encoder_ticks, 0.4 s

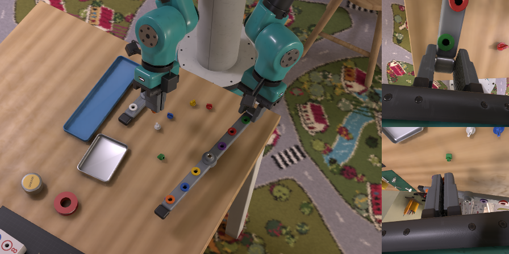R joints -15 47 96 -58 30 5, 755 -105 132, 40 -2 -92, -75 57 -34, 3. L joints -10 46 107 -51 13 22, 701 118 66, 34 -21 -92, -53 -85 -1, 27. Camera 1473 47 1301, -50 -5 -87, -13 99 2
1881,2581,3145,1391,2387,2102,3,1938,2570,3266,1470,2197,2301,27

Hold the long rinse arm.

1871,2620,3048,1531,2502,1887,0,1938,2565,3237,1698,2220,1984,0
